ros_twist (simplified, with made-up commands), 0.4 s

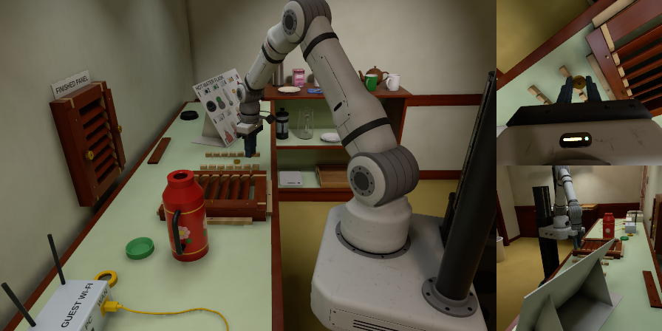R 489 -379 889, 1 -1 -100, 19 98 -1, 25. Base. Camera 107 694 1401, 31 -84 -44, -94 -33 -3

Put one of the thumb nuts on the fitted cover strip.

twist: {linear: {x: 0.011, y: 0.138, z: 0.011}, angular: {x: 0.00, y: 0.00, z: 0.72}}
gripper: {position: 0.000}
cmd_vel: {linear: {x: 0.000, y: 0.000}, angular: {z: 0.000}}
